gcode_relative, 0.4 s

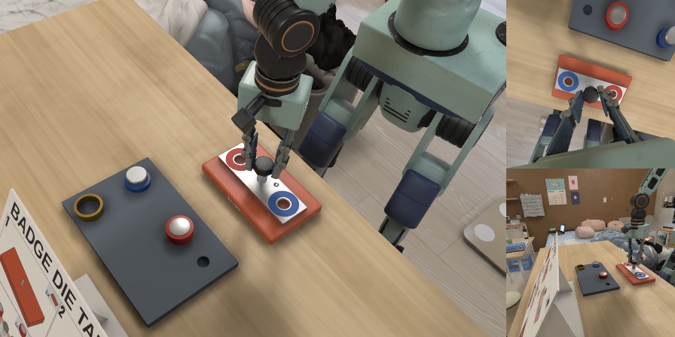R 408 -65 87, 0 0 -100, 38 -93 0, 34. Camera 863 232 751, -51 -36 -78, -65 75 8

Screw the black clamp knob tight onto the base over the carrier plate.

G91 G1 X0.0 Y0.0 Z0.0 A-0.1 B0.2 C-1.5 S24.7
